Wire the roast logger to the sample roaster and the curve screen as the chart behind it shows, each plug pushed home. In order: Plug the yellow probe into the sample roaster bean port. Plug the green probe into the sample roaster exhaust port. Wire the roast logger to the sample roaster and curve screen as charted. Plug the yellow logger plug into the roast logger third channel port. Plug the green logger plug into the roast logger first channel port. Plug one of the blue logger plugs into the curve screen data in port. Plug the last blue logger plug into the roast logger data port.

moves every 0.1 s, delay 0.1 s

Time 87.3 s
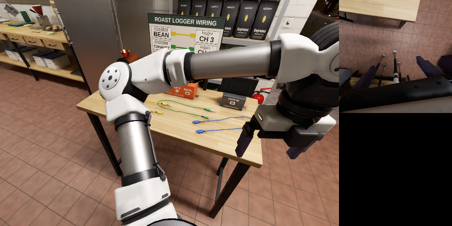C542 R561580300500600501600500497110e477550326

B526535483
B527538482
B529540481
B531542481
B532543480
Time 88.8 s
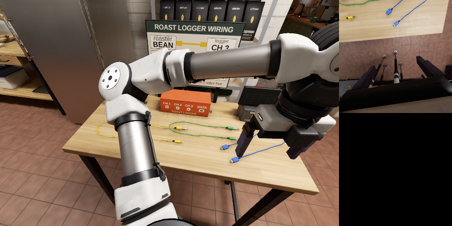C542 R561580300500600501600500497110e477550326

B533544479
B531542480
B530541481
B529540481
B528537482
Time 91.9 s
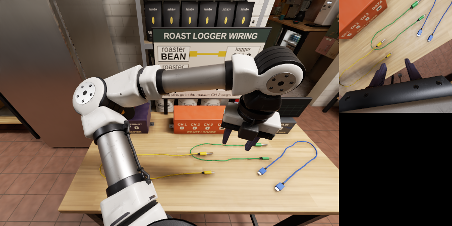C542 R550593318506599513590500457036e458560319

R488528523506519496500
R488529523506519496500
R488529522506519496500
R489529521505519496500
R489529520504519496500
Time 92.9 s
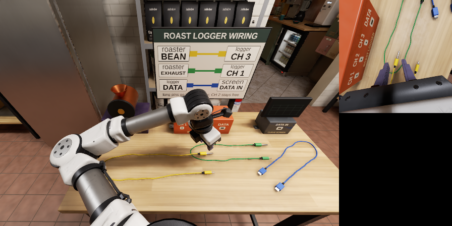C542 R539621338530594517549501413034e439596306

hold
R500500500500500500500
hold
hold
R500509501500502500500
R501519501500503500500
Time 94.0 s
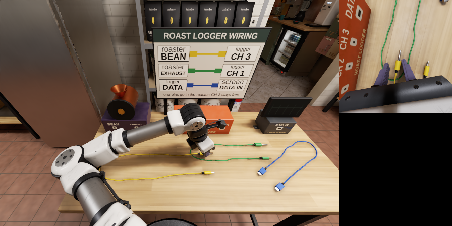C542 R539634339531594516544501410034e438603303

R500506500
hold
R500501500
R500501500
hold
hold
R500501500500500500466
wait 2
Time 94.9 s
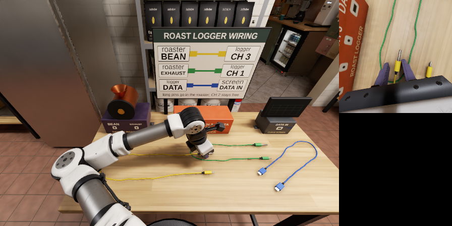C542 R539636339531594516544501410034e437604303

hold
hold
hold
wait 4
R500493500
R499485499500498500500
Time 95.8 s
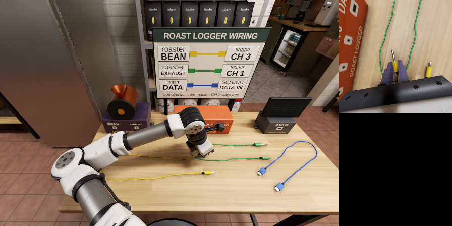C542 R539636339531594516544501410014e438604303

R487481499500494500500
R472483501500490500500
R458486502500486500500e476499468
R450488502500483500500e474502460
R445491501500482500500
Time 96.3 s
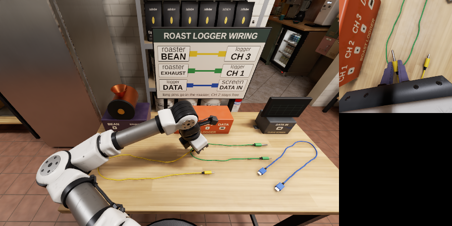C542 R527628339528594521557501418014e429601292

R444493502499482500500
R444496501499482501500
R444497502500482501500
R444498502500482501500
R444499503500482500500e490506457
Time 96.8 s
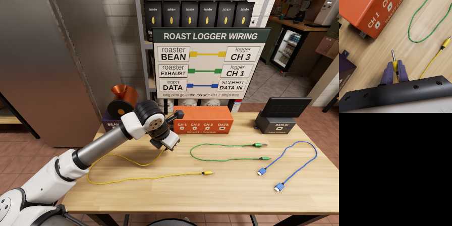C542 R498626340520594528580501440014e419602268

R443500504500481500500e494506462
R443501504500481500500e496504465
R444501505500482501500e497502469
R444501506500482501500
R444503508499482500500
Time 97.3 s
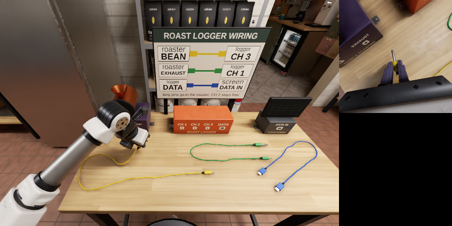C542 R470626341510594533595501468014e417604250

R445504511500482500500
R449504514500483501500
R456504517500484501500
R471503519500489501500e500500510
R485502518500494500500e500501512
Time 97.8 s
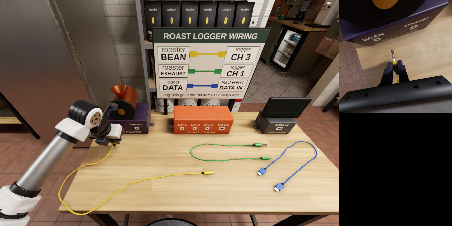C542 R444628348500594534600500498014e417603248

R495501512
hold
hold
hold
hold
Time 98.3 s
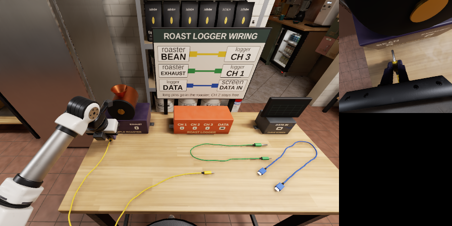C542 R442628352499594534600501501014e417603250

hold
hold
R498501504
R497501507501499501500
R497501508
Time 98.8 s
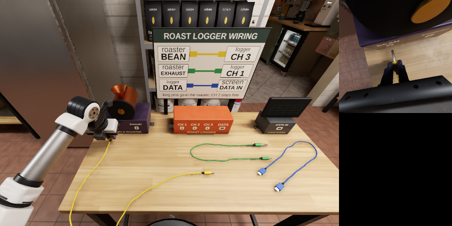C542 R441628353499594534600501501014e417603251

R499500506
R500500506
R500500506
R500500508
R500500508
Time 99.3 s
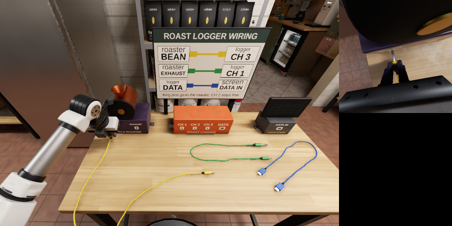C542 R441628356498594535600501501014e417602254

R500500506
hold
hold
hold
R500500503
R500500507
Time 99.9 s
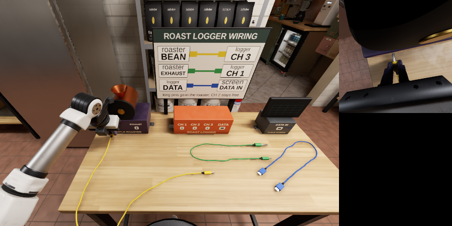C542 R441628358498594535600501501014e417602255

R500500510
R500500511
R500500510
R500500512
R500500514
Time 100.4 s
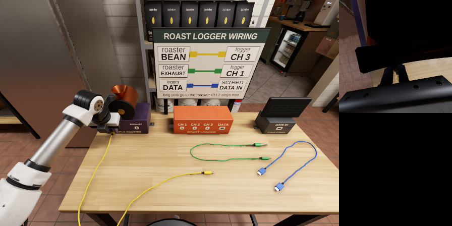C542 R441628362498594533600501501014e417601259

R500500513
hold
hold
R500500503
R500500499
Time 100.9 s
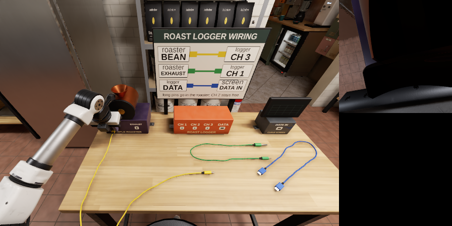C542 R441628363499594535600501501014e417601260

R500500498
hold
hold
R500500499500500500524
hold
hold
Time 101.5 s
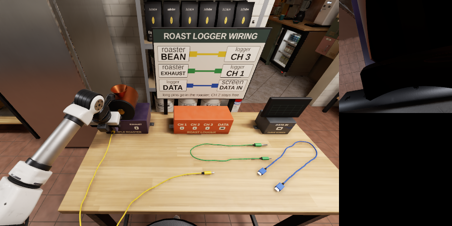C542 R441628363498594535600501501014e417601259

hold
hold
hold
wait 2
R501491499
R504482498500501500500
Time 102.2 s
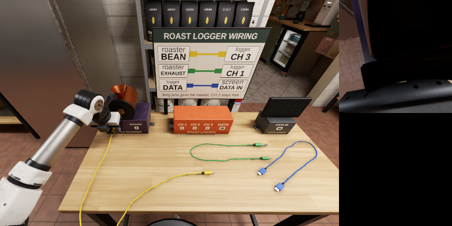C542 R441627362498594535600501501038e417600259

R513473493500505500500e499490503
R524469489500509500500
R536468486500511500500
R546469485500512500500
R552473485500513500500
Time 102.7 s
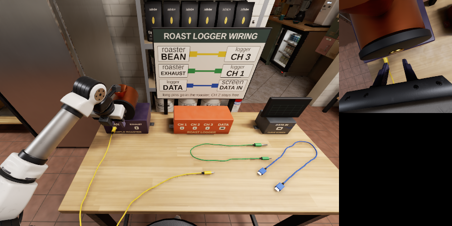C542 R455612357503594535599502487038e417593261

R555476487499513500500
R557480489499513500500
R558484490500513499500
R559487490500514499500e509491531
R559489490500514499500e512491534
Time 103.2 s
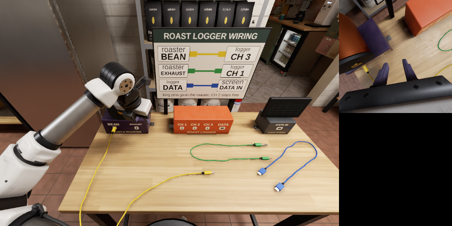C542 R484602351511594533593502465038e419586273

R560491492500513500500
R560494492500513500500
R561496493499513499500
R561497494499513499500
R561499495500513500500
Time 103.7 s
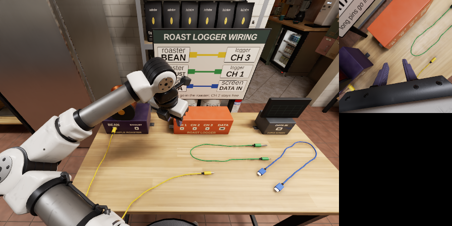C542 R515600348518594529583501444038e429580294

R561501494500514500500
R561503495500514499500
R560504496500513499500
R560506497500513499500
R560507497500513500500
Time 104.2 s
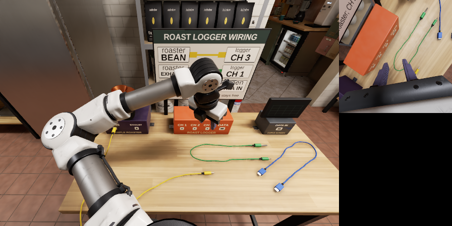C542 R546601345525594524568501426038e447575314

R560509498500513500500
R560511499500513499500
R559514500500513499500
R557517501500513499500
R556521503500513500500e547511520
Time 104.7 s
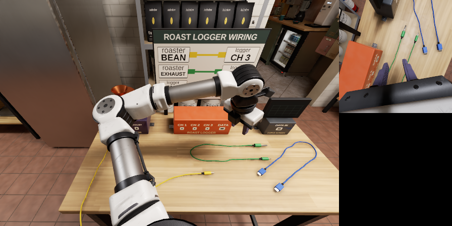C542 R576607345530594517549501413038e471574329

R554525505500513500500e546515517
R550530507500513499500e543517513
R543532509501512499500e537519510
R530530508501509499500e524517506
R518525506500506499500e513514503
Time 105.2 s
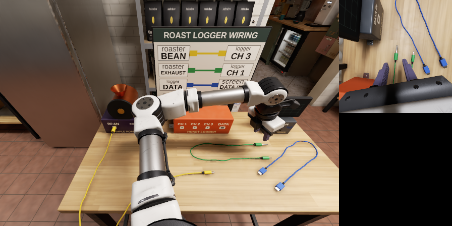C542 R599621348532594511530501404038e491582335

R507516503e505510501
hold
R500500500501500500500
hold
hold
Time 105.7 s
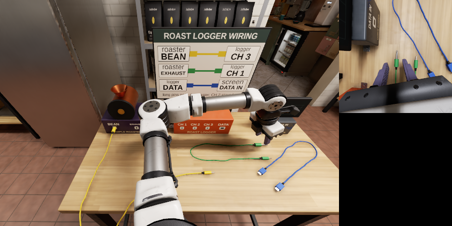C542 R601625349533594510527501404038e492583336

R499512501500501500500
R498523501
R499528500500501500500
R500522500
R500516500
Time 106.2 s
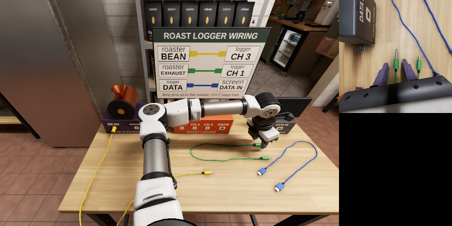C542 R601634349533594510526501403038e492588335

R500509500
R500505500
hold
hold
R500502500500500501462
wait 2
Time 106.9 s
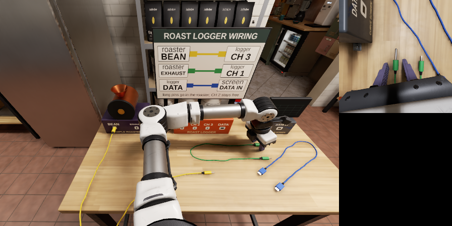C542 R601636349533594510526501403038e492589336

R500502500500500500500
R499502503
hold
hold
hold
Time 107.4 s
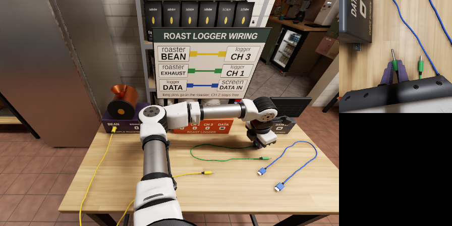C542 R601636349533594510526501403014e491589336

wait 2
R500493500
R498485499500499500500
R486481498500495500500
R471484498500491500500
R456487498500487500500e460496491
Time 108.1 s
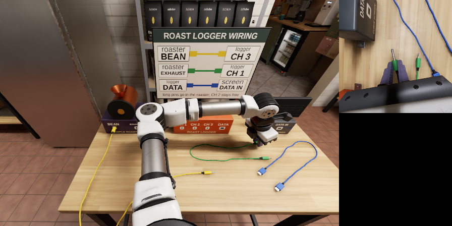C542 R595630348533594512532501405014e486586335

R448490497500485500500
R445492496500484500500
R444493496499485500500
R443495496499485500500
R443497497499484501500e453502474
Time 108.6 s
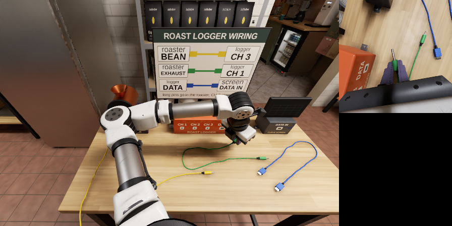C542 R568626346529593520556501417014e461584325

R443498497500484501500
R444498497500484501500
R443498497499484500500
R443499497499484500500
R443500497499484500500
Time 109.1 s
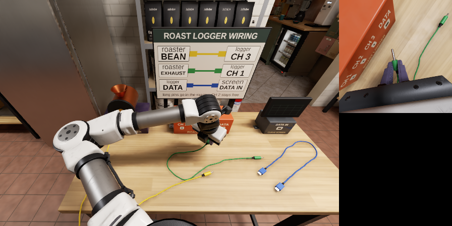C542 R539625345522594527577500436014e439585307

R443500497500484501500
R443500498500484501500e468507454
R443500499500485501500
R443501499500485500500
R443501500500484500500
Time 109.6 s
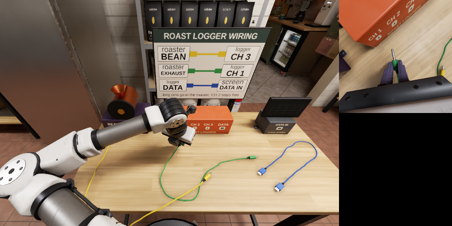C542 R507625343513594533592500462014e423588283

R443502500500484501500
R443502502499484501500
R443503503499484500500
R443503505500484500500e493508463
R447504508500485501500
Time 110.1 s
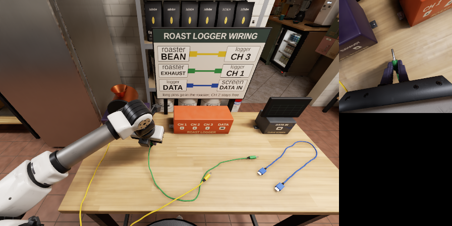C542 R481626345505594534599500486014e416590261

R453504511500487501500
R468503514500491501500
R483502515500495500500
R494501511
R498500505500499500500
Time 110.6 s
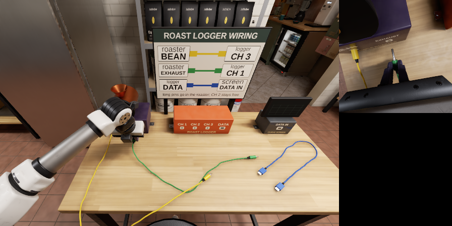C542 R466627350499594534600501500014e416591257

hold
hold
hold
R500500505498500500500
R500500509496501500500
R500500510496501501500
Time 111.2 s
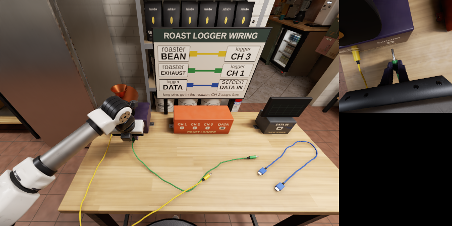C542 R466627352499595532600501500014e416590260

R501500507
R500500506
R500500506
R500500507
R500500508
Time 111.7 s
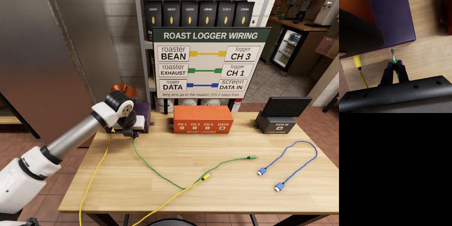C542 R466627356499595530600501500014e417588264

hold
hold
hold
R500500504
R501500507
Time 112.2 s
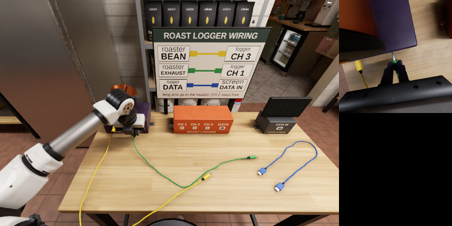C542 R466627358499595530600501500014e417588266

R501500510
R500500511
R500500510
R500500512
R500501514
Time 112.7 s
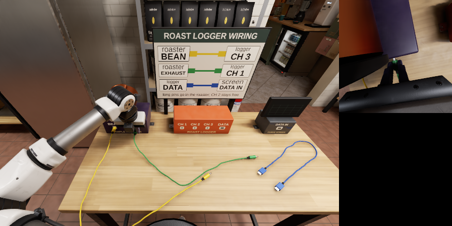C542 R466627361499596529600501500014e418588270

R500501513
R500500511
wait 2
R500500511
R500500513
hold
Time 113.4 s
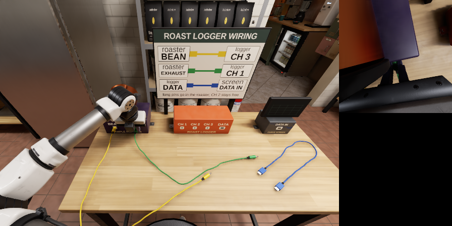C542 R466627363499595531600501501014e418588270

hold
R500500513500501500500
R500500512501501500500
R500500511503501500500
R500500511504501500500
hold
